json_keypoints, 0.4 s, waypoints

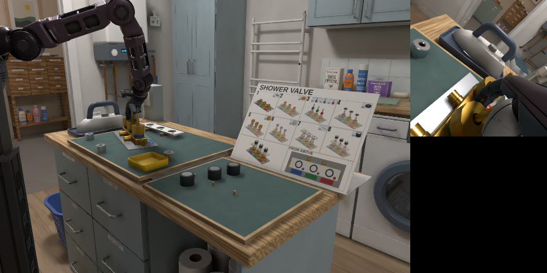R 237 -482 89, 0 0 -100, 95 32 0, 58, tips 13 3 104, 20 74 105, 5 74 106, -8 35 49, -18 34 44. Base. Camera -1058 -428 372, 93 -26 -27, -27 -96 0
{"arm": {"points": [236.6, -482.5, 209.4, 199.6, -494.8, 89.3, 274.0, -470.0, 89.5], "thumb": [12.7, 3.0, 104.4], "index": [20.5, 73.8, 105.3], "middle": [5.0, 74.1, 105.6], "ring": [-8.1, 35.3, 49.1], "little": [-18.3, 34.4, 44.0]}, "base": [0.0, 0.0, 0.000]}

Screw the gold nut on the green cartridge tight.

{"arm": {"points": [237.5, -482.3, 209.7, 200.2, -495.0, 89.7, 275.0, -469.3, 89.8], "thumb": [12.4, 3.2, 104.4], "index": [19.5, 74.6, 105.3], "middle": [5.0, 76.0, 105.5], "ring": [-8.1, 33.2, 53.8], "little": [-18.3, 33.4, 46.8]}, "base": [0.1, 0.1, 0.000]}
